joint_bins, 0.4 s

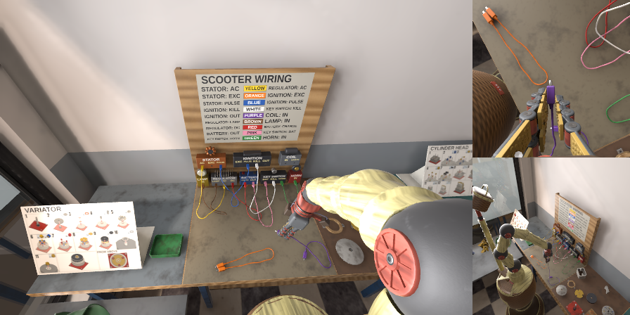R joints 28 -19 33 123 14 42 -92, 355 -119 163, 10 13 -99, 80 -60 0, 11. Torso joints 213. Base. Camera 54 168 864, 73 -21 -65, -27 -96 0

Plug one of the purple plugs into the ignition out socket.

113 144 119 108 121 127 208 1 128 128 128 128
